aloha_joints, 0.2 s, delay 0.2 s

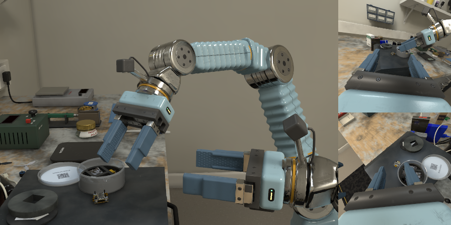R joints 46 -1 42 85 -3 46 159, 576 -332 916, 76 13 -64, 17 -99 0, 52. L joints -53 26 -26 96 113 37 55, 550 -180 929, 45 -89 0, -89 -45 0, 80. Torso joints 241. Camera 968 149 1181, -70 -65 -29, -68 73 -1
[-0.922, 0.453, -0.446, 1.684, 1.964, 0.642, 0.956, 0.85, 0.801, -0.010, 0.737, 1.490, -0.059, 0.795, 2.771, 0.55, 0.241]

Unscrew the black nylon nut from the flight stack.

[-0.922, 0.452, -0.446, 1.683, 1.962, 0.641, 0.959, 0.85, 0.551, 0.208, 0.692, 1.217, -0.401, 1.068, 3.007, 0.10, 0.241]
